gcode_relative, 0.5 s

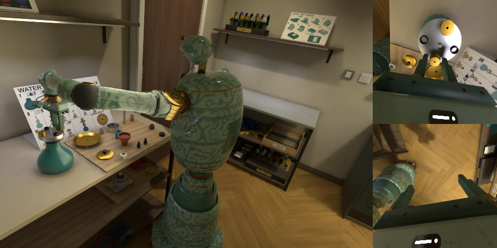R 192 -568 175, 0 0 -100, 0 -100 0, 110. L 522 476 206, 0 0 -100, 100 9 0, 34. Base. Camera -384 918 716, 44 -78 -44, -83 -54 13

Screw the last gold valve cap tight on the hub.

T2 G91 G1 X-0.4 Y-0.1 Z0.1 A0.0 B0.0 C0.0 S0.0
